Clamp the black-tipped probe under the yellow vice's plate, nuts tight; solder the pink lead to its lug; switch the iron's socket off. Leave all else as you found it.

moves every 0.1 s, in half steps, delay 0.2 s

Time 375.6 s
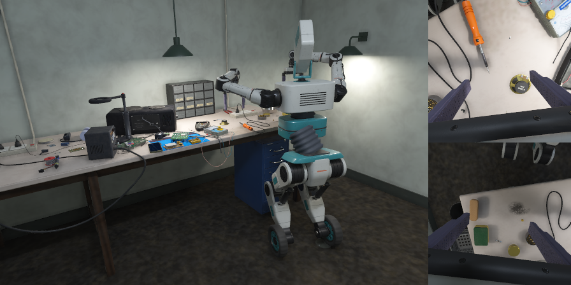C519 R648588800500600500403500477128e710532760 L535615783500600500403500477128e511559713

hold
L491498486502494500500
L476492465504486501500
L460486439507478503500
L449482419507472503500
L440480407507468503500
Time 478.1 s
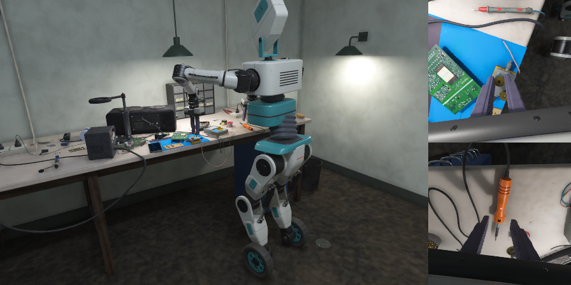C519 R556631757486592536406500465046e624537766 L466635691500600499584500445021e458534625

hold
L500504500
L500504500
L500508500
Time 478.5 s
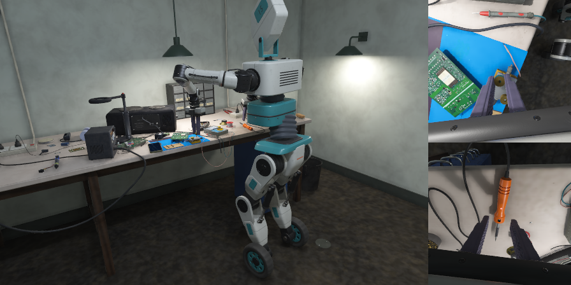C519 R556631757486592536406500465046e624537766 L467636692500600499584500446021e458534626

L500510500
L500510500
L500508500
hold
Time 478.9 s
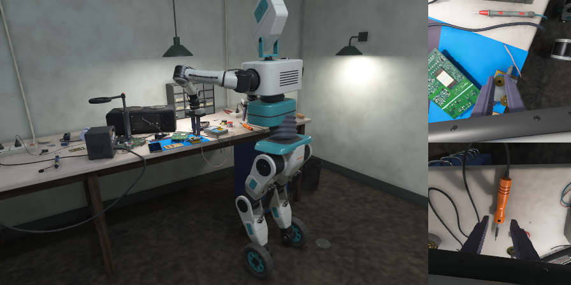C519 R556631757486592536406500465046e624537766 L466638692500600499584500446021e458535627

L500502500
hold
hold
L500502500500546500500
L500502500500594500500e500502498
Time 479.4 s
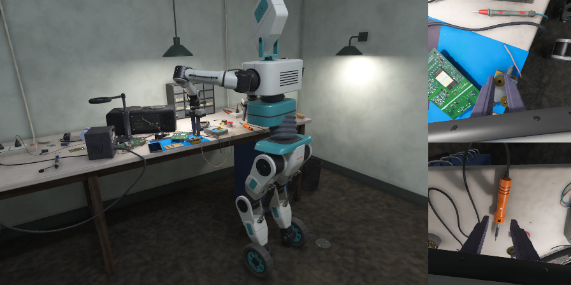C519 R556631757486592536406500465046e624537766 L466638692500600500584500446021e458535626

L500502500500610498500
L500502500500610500500
L500502500500610500500e498508500
L498502500498610500500
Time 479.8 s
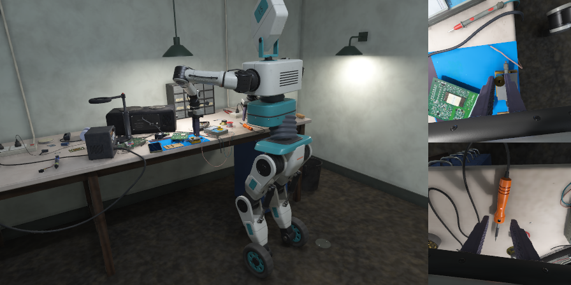C519 R556631757486592536406500465046e624537766 L466638692500600500534500406021e457537625

L500502500500610500500e500502502
L498502500500610500500
L498502500498610500500
L498502500500610502500e500502498
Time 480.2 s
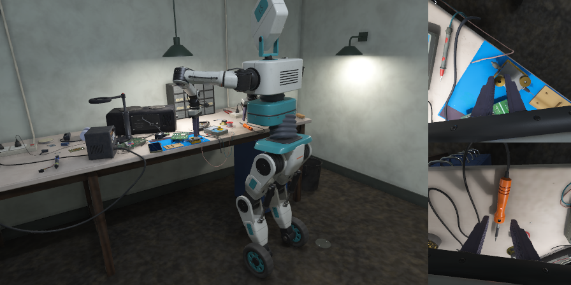C519 R556631757486592536406500465046e624537766 L466638692500600500462500407021e457537625

L498502500500610502500
L498502500498610502500
L498502500500610502500e500500498
L498502500500610500500
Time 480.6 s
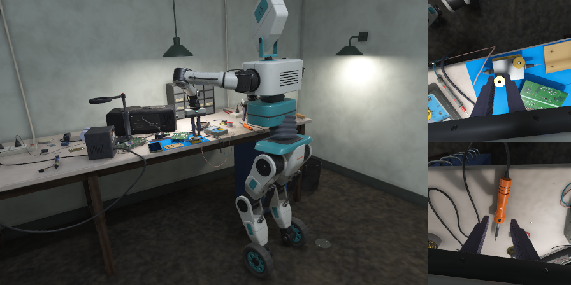C519 R556631757486592536406500465046e624537766 L467638692500600500403500476021e457539624

L498502500500610502500
L498502500500610502500e500500500
L498502500500610502500
L498502500500610502500
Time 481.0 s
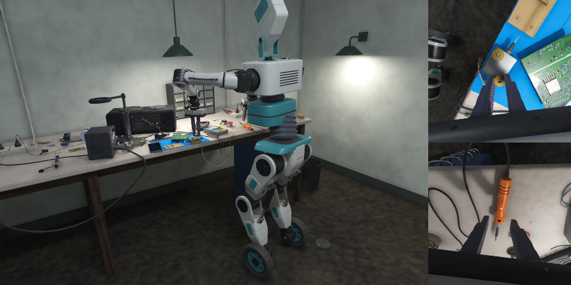C519 R556631757486592536406500465046e624537766 L467638692500600501417500555021e457539624

L498502500500610502500e500502498
L498502500500610502500
L498502500500610502500
L498502500500610500500e500500500
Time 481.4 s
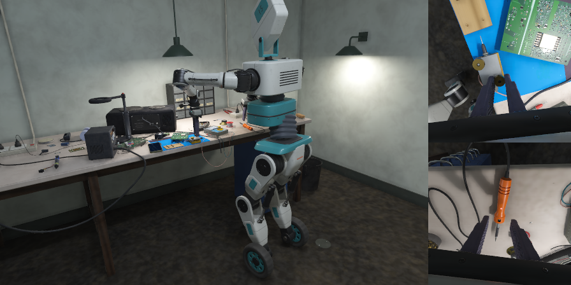C519 R556631757486592536406500465046e624537766 L467638692501600500485500599021e457540624

L498502500500610500500
L498502500500610500500
L498502500500610500500e500502498
L498502500502604500500
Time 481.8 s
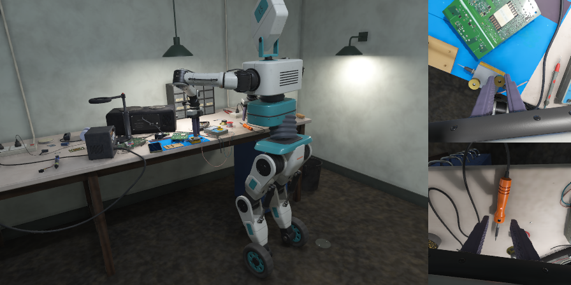C519 R556631757486592536406500465046e624537766 L467638692501600500563500577021e457541624

L498502500500572500500
L498502500500536500510
L500502500500514500500
hold
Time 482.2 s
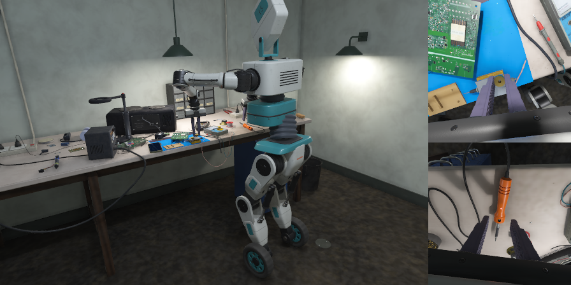C519 R556631757486592536406500465046e624537766 L467638692500600499597500525021e457541624

hold
hold
hold
L500500502500492500500
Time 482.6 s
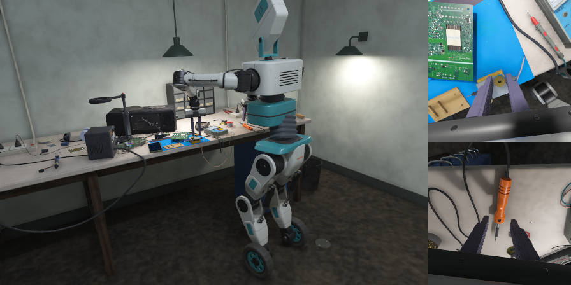C519 R556631757486592536406500465046e624537766 L467639692500600499598500521031e457541624

L500500502500454500500e501496504
L500500500500412500500
L498498500500394500500e500496500
L500500498500390500500
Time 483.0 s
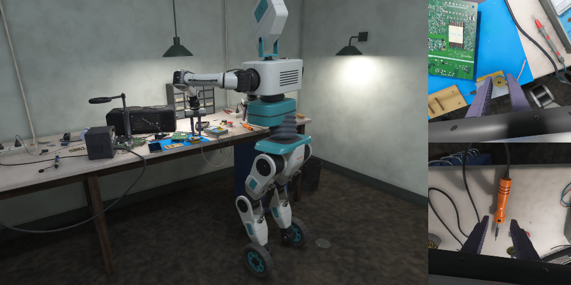C519 R556631757486592536406500465046e624537766 L467639692501600499590500544031e457541624

L500500500500390502500e500496502
L500500500500390500500
L500498500500390500500e501496504
L500500498500390500500
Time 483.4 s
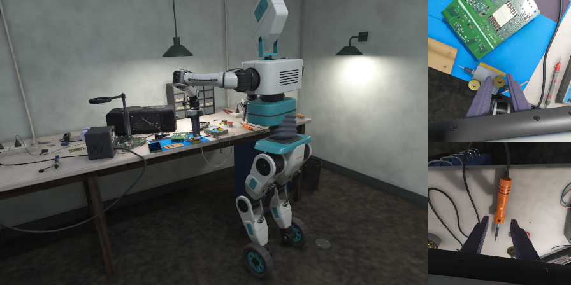C519 R556631757486592536406500465046e624536766 L467639692500600500529500596031e457540624

L500500500500390500500e501496504
L500500500500390500500
L500500502500390500500e501496506
L500500500500390500500
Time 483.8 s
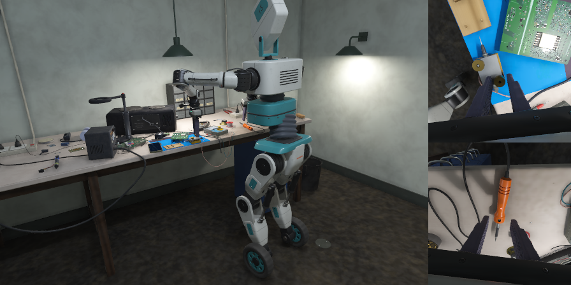C519 R556631757486592536406500465046e624536766 L466638692500600500448500585031e457540624

L500500500500390500500e502492502
L500500500500390500500
L500498500500390500500
L500498500500390500500e500492500
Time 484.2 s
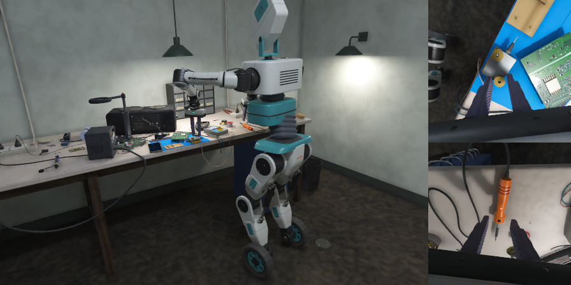C519 R556631757486592536406500465046e625538766 L466639692500600501402500519031e457539625

L500502498500390500500
L500500500500390500500
L502500500500390498500e501498504
L500500500500390500500
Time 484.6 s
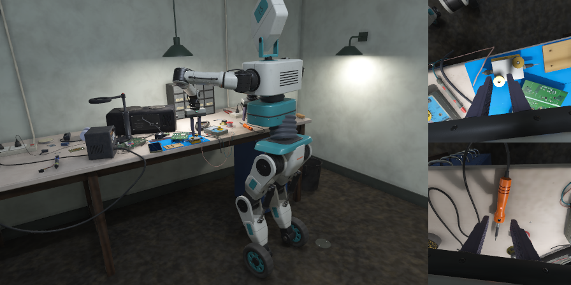C519 R556631757486592536406500465046e624537766 L466638692499600500414499448031e457538625

L500500500500390500500e501494504
L500500500502390500500
L498498500502390500500e502490502
L500500500500390500500
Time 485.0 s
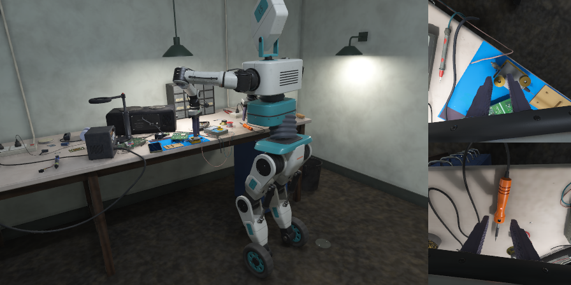C519 R556631757486592536406500465046e624536766 L466638692500600499491499400031e457537626

L502498500500392500500
L500500500500398500469
L500500500500428500500
L500500500500462500500e500494502
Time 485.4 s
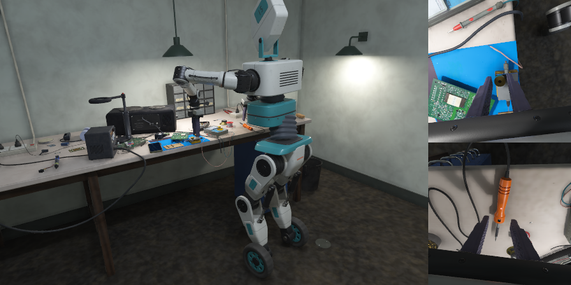C519 R556631757486592536406500465046e624537766 L466638692500600500567500426031e458536626

L500500500500486500500
hold
hold
hold
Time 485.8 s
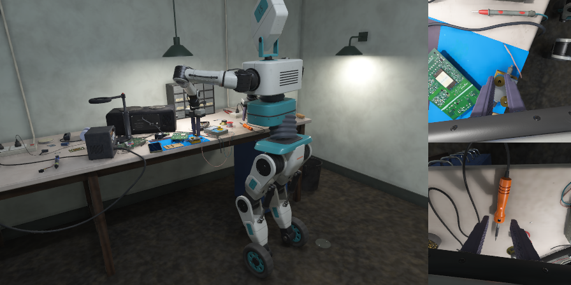C519 R556631757486592536406500465046e624537766 L466638692500600499584500446021e458535627

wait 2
L500500500500546500500
L500500500500592500500
L500500500500608500500e500502498
L500500500500610500500
